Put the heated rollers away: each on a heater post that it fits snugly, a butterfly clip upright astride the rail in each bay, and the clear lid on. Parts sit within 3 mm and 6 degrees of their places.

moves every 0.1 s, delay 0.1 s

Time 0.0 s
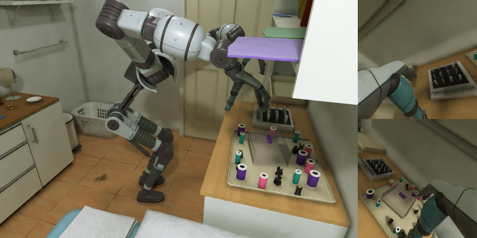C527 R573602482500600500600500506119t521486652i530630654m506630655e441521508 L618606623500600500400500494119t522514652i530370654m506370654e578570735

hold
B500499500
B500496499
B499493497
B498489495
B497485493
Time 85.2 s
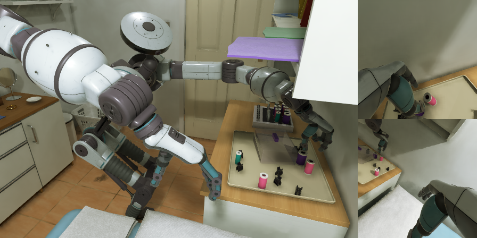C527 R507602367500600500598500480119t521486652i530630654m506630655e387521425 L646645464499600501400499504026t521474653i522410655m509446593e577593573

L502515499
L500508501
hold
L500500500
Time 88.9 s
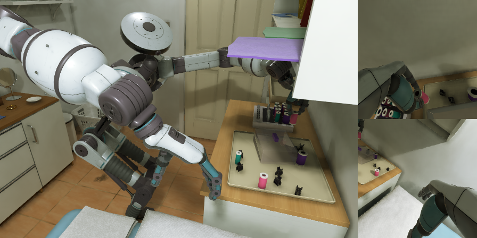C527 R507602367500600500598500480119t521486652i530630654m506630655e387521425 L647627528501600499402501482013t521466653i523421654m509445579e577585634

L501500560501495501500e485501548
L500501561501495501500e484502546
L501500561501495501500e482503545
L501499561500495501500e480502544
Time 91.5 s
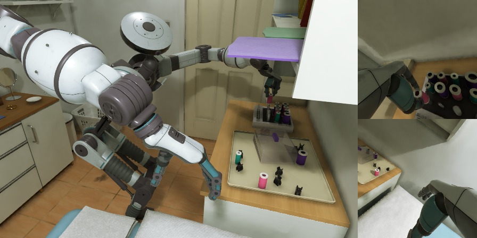C527 R507602367500600500598500480119t521486652i530630654m506630655e387521425 L648639610498600500408499461013t522466653i523421654m509444579e549592686

L500521500
L500526500
L500525500e498507503
L500519500t502489498i501509498e500504500
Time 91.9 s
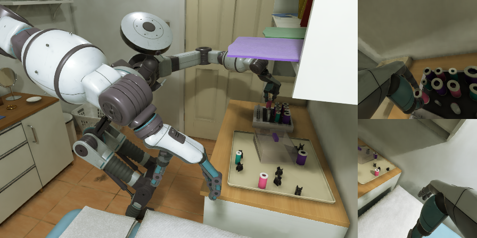C527 R507602367500600500598500480119t521486652i530630654m506630655e387521426 L649648610498600500408499461013t522466653i523421654m509444579e549596687

L500511500t500496499i500503499e499502501
L500504500t500501500i500499500
hold
Lt500501500
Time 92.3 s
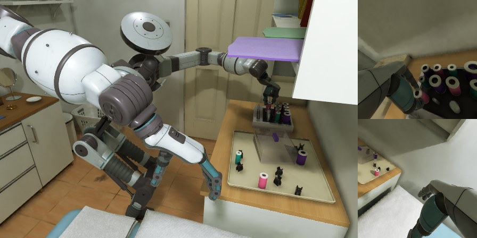C527 R507602367500600500598500480119t521486652i530630654m506630655e387521425 L649651610498600500408499461016t522468653i523419655m509444579e548596687

Lt500501500i500499500
Lt500503500i499497500
Lt500504500i499496500
Lt500503500m500501502
L500499500t500499500i500499500m500501507
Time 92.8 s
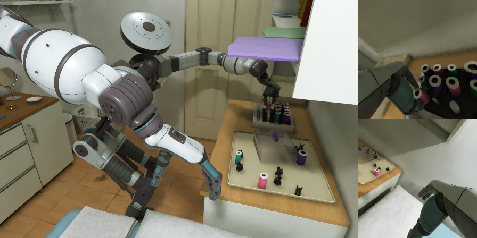C527 R507602367500600500598500480119t521486652i530630654m506630655e387521425 L649651610498600500408499461021t521471653i523415655m509444579e548596687

L499489498t500499500i500499500m500502509
L496478494500501500500m500501509
L488471480500503500500m500500503
L479473465500505500500m500500503e507489492
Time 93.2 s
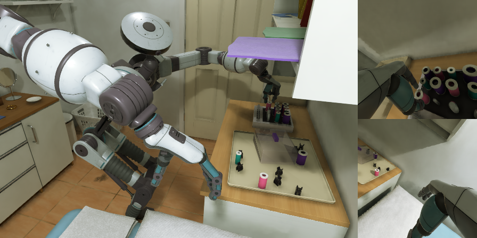C527 R507602367500600500598500480119t521486652i530630654m506630655e387521425 L648645608499600500408499462020t521471653i523414655m509446589e549595687

L473479453500507500500m500500503e511488487
L471486449500507500500
L470493448500507500500
L470496448500507500500e516495480
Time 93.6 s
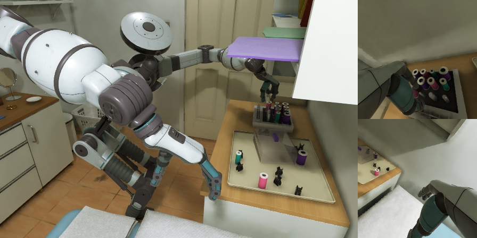C527 R507602367500600500598500480119t521486652i530630654m506630655e387521426 L635637587500600500404500471020t521471653i523414655m509446592e554591680

L470499448500507501500
L470499447500507501500
L469501447500508501500e519499473
L470500447500508500500e519497471
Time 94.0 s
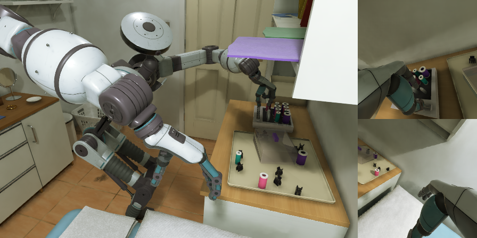C527 R507602367500600500598500480119t521486652i530630654m506630655e387521426 L624637569499600500402499480020t521471653i523414655m509446592e559590673

L470499448500507500500e519495469
L469500448499507500500e519495464
L470500447499507501500e519497463
L470500447500507501500e519498460
